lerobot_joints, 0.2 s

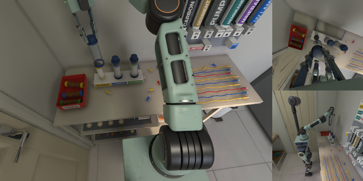R joints 6 62 91 60 -64 105 -156, 549 269 389, -2 0 -100, 56 -83 -1, 38. Torso joints 440. Base. Head -8 57. Camera -11 126 743, 54 -7 -84, -13 -99 0
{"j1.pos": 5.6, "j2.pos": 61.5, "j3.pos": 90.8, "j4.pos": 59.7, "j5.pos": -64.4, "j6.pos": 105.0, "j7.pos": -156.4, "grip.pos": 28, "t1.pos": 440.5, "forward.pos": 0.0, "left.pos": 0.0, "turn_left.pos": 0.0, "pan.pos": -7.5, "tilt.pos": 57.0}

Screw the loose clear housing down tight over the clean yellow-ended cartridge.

{"j1.pos": 0.4, "j2.pos": 63.7, "j3.pos": 87.6, "j4.pos": 52.3, "j5.pos": -67.3, "j6.pos": 104.1, "j7.pos": -163.3, "grip.pos": 21, "t1.pos": 440.5, "forward.pos": 0.1, "left.pos": 0.1, "turn_left.pos": 0.0, "pan.pos": -7.5, "tilt.pos": 56.9}
